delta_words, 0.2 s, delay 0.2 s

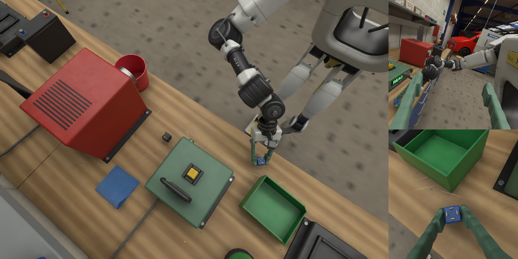R 263 792 139, 4 81 -59, -100 0 -7, 28. L 571 429 202, -83 10 54, 53 -17 83, 124. Camera 1726, -1 94 33, 100 1 0

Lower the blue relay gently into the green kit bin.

R right 2 up 66 near 9 tipaway 0 close 28 L right 0
